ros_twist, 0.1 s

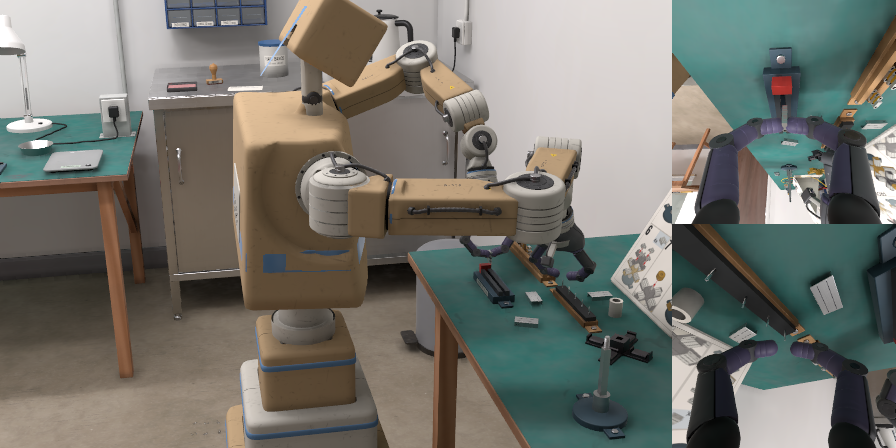R 504 -84 43, 28 33 -90, -76 65 0, 13, tips 0 -15 131, 0 14 130. L 386 5 56, 0 -43 -91, 100 0 0, 0, tips 0 9 129, 0 -7 130. Base. Camera -156 -1520 729, 14 93 -35, 99 -16 -2

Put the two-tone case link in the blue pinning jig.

right_twist: {linear: {x: 0.000, y: 0.000, z: 0.000}, angular: {x: 0.00, y: 0.00, z: 0.00}}
right_gripper: {position: 0.013}
right_thumb: {thumb_x: 0.000, thumb_y: 0.000, thumb_z: 0.000}
right_index: {index_x: 0.000, index_y: 0.000, index_z: 0.000}
left_twist: {linear: {x: -0.001, y: -0.002, z: -0.009}, angular: {x: 0.00, y: 0.00, z: 0.00}}
left_gripper: {position: 0.000}
left_thumb: {thumb_x: 0.000, thumb_y: 0.000, thumb_z: 0.000}
left_index: {index_x: 0.000, index_y: 0.000, index_z: 0.000}
cmd_vel: {linear: {x: 0.000, y: 0.000}, angular: {z: 0.00}}
